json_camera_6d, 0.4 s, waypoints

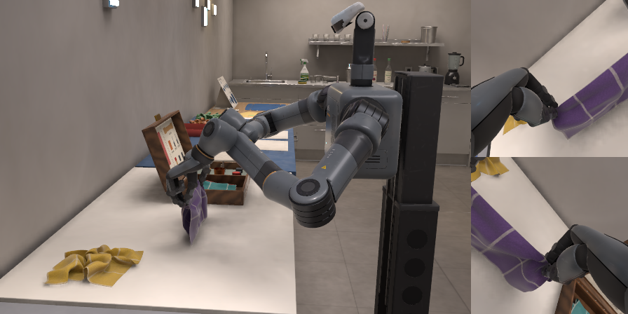R -122 79 1710, -2 94 35, -100 -1 -3, 0, tips 15 37 124, 24 50 125, 6 49 124, -14 42 56. L -147 121 1505, 0 98 22, 99 4 -14, 0, tips 17 -38 124, 24 -51 125, 6 -49 124, -14 -43 56. Base. Camera 1415, 1 -98 -21
{"right": {"position": [-0.122, 0.079, 1.710], "rotation": [0.021, 0.354, -0.935, -1.000, -0.012, -0.028], "gripper": 0.000, "thumb": [0.015, 0.037, 0.124], "index": [0.024, 0.050, 0.125], "middle": [0.006, 0.049, 0.124], "ring": [-0.014, 0.042, 0.056]}, "left": {"position": [-0.147, 0.121, 1.505], "rotation": [0.143, -0.219, 0.965, 0.990, 0.036, -0.139], "gripper": 0.000, "thumb": [0.017, -0.038, 0.124], "index": [0.024, -0.051, 0.125], "middle": [0.006, -0.049, 0.124], "ring": [-0.014, -0.043, 0.056]}, "base": [0.000, 0.000, 0.000]}

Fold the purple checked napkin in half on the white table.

{"right": {"position": [-0.160, 0.096, 1.717], "rotation": [0.021, 0.366, -0.931, -0.999, -0.016, -0.029], "gripper": 0.000, "thumb": [0.020, 0.063, 0.112], "index": [0.023, 0.034, 0.119], "middle": [0.006, 0.038, 0.118], "ring": [-0.013, 0.042, 0.056]}, "left": {"position": [-0.182, 0.139, 1.513], "rotation": [0.143, -0.220, 0.965, 0.990, 0.041, -0.137], "gripper": 0.000, "thumb": [0.020, -0.065, 0.112], "index": [0.023, -0.036, 0.119], "middle": [0.006, -0.039, 0.118], "ring": [-0.013, -0.042, 0.056]}, "base": [0.000, 0.000, 0.000]}
